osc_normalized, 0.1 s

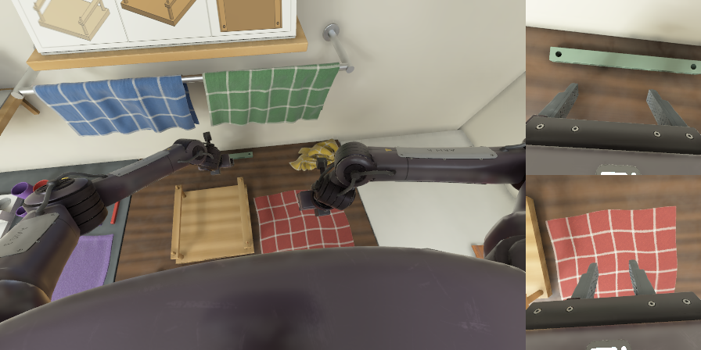R 352 -192 933, 26 1 -97, 0 -100 -1, 44. L 607 105 821, 45 0 -89, 0 -100 0, 100. Base. Head -8 60. Camera 122 -10 1556, 49 -7 -87, -14 -99 0

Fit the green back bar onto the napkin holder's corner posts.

[0.000, 0.000, 0.000, 0.000, 0.000, 0.000, 0.20, 0.078, -0.030, 0.011, -0.001, -0.008, 0.000, -0.82, 0.000, 0.000, 0.000, 0.000, 0.000]
